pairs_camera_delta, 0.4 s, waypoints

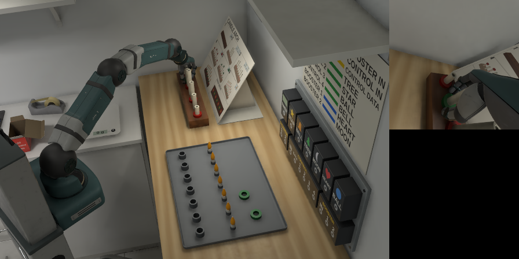R -32 -232 1966, 5 78 62, 54 -54 64, 36, tips 16 20 124, 24 72 126, 6 70 125. Base. Camera 1131, -7 -77 -64

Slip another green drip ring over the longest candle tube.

position x=+0 y=-5 z=-4 rotation rx=+0.1 ry=-0.1 rz=+0.0 grip=+6 thumb thumb_x=+0 thumb_y=-2 thumb_z=+0 index index_x=+0 index_y=+4 index_z=+0 middle middle_x=+0 middle_y=+5 middle_z=+0 | base forward=+0 left=+0 turn_left=+0.0
